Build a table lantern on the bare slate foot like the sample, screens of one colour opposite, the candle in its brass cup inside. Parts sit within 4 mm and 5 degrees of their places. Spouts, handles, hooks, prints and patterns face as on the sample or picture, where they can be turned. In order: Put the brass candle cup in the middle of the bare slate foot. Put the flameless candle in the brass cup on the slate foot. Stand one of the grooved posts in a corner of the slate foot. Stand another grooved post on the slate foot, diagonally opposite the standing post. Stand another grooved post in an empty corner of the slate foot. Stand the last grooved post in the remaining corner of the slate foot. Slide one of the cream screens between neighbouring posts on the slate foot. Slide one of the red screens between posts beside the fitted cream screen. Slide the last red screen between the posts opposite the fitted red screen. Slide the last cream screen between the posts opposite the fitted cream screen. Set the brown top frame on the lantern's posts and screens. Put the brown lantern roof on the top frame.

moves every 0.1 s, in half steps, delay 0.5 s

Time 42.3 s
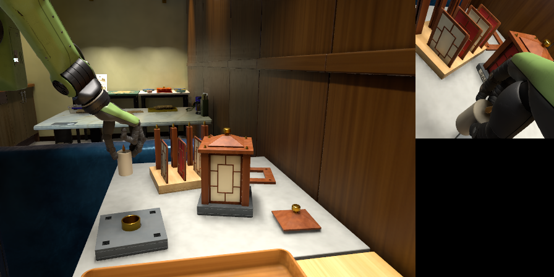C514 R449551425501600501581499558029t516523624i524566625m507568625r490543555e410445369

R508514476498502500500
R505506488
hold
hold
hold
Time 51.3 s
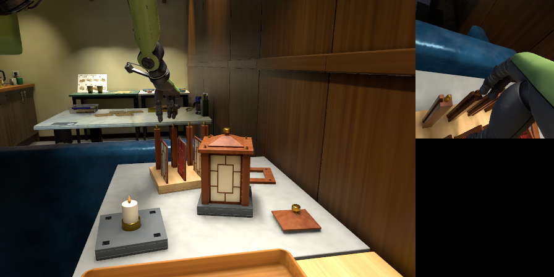C514 R465536497499600498537502593058t515510624i524583625m507584625r490540566e454428431

R550470531505532508500i500495500
R552470534507534509500t500504500i500499500m500497500
R550470533509534509500t500501500i500499500m500499500
R550468533511534509500
R550468533511534509500i500499500m500501500
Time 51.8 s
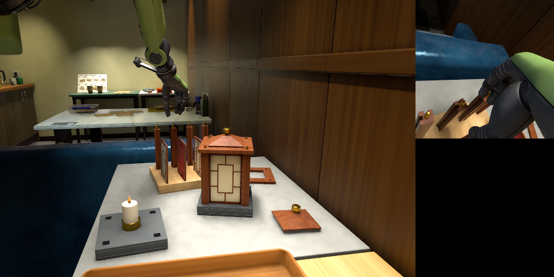C514 R473531502493600502554502584042t515519624i524576625m506574625r490540566e454423438

R550470533512534507500
R546472531512532507500
R538476527510526505500
R531480522510522505500
R523486516508516503500
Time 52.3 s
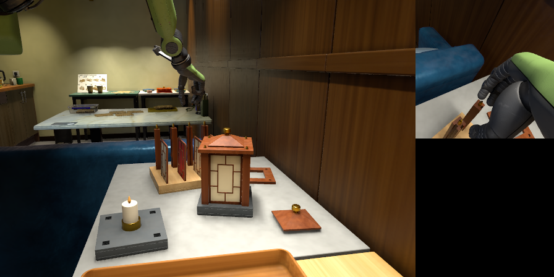C514 R487522511487598514577501564037t515521624i524573625m506572625r490540566e454417450

R515490511504510500500
R506494506502504500500
R502498502
hold
hold
